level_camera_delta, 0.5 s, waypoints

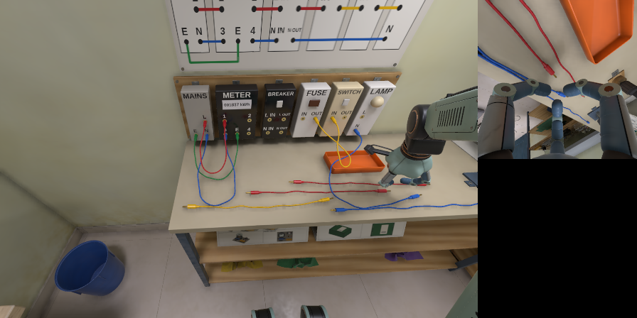R 477 463 365, 30 94 15, 85 -34 40, 22, tips 0 -19 133, 16 9 132, -16 9 133. Base. Camera 535, 0 72 70, 100 0 0

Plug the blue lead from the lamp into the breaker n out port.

R578514478500520499501t500500500i500500500m500500499 B500500500
